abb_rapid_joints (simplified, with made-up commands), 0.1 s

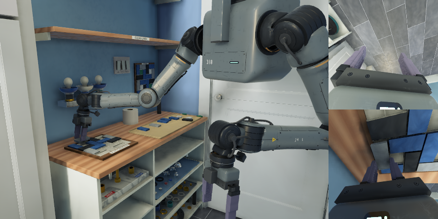R joints 29 18 40 57 -5 -82 -71, 524 -617 49, 19 -2 -98, -52 84 -12, 36. L joints -29 16 -16 131 12 -95 9, 267 218 55, 9 5 -99, 2 100 5, 94. Torso joints 535. Base. Camera 677 685 465, -45 -87 -21, -89 46 0
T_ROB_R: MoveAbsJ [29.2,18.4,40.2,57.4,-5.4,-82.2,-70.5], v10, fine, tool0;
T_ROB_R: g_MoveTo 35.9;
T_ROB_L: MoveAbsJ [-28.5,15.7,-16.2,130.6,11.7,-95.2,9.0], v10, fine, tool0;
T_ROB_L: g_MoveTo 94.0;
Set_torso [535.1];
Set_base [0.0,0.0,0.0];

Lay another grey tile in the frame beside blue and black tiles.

T_ROB_R: MoveAbsJ [29.1,18.5,39.8,57.3,-5.1,-82.0,-70.2], v20, fine, tool0;
T_ROB_R: g_MoveTo 0.0;
Set_base [0.2,0.1,0.0];
